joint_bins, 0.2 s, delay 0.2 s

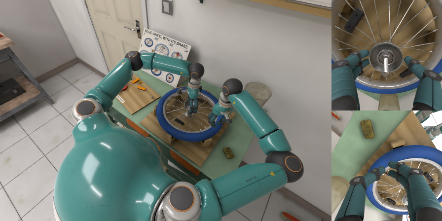R joints 102 56 -60 101 -84 101 108, 487 -130 163, -1 0 -100, -77 64 1, 6, tips 0 -12 145, 12 11 147, -12 11 147. L joints 112 45 -77 88 -82 88 116, 519 49 131, 1 -1 -100, 67 74 -1, 79, tips 0 49 145, 12 -47 147, -12 -47 147. Torso joints 429. Base. Camera -11 -248 820, 46 42 -78, 68 -74 0

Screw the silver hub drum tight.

128 128 128 128 128 128 128 12 128 128 128 128 128 128 128 128 128 130 129 126 130 128 126 187 147 128 124 129 128 131 128 128 131 128 128 128 128 128
